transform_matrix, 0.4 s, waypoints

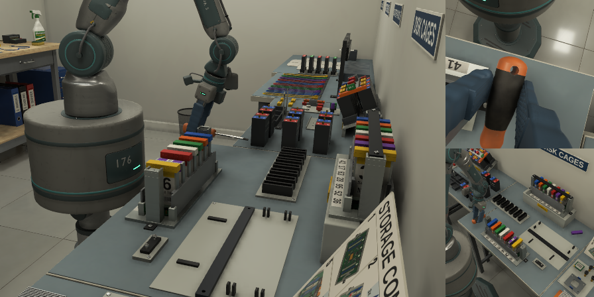R 283 184 958, -31 -8 -95, -24 97 0, 32. Base. Camera 1017 -831 1343, -50 79 -34, 84 54 2
matrix: -0.919 -0.243 -0.309 0.283 -0.230 0.970 -0.081 0.184 0.319 -0.003 -0.948 0.958; gripper: 0.032
base: 0.000 0.000 0.000

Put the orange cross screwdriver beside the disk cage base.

matrix: -0.923 -0.237 -0.305 0.282 -0.225 0.972 -0.072 0.197 0.313 0.003 -0.950 0.878; gripper: 0.000
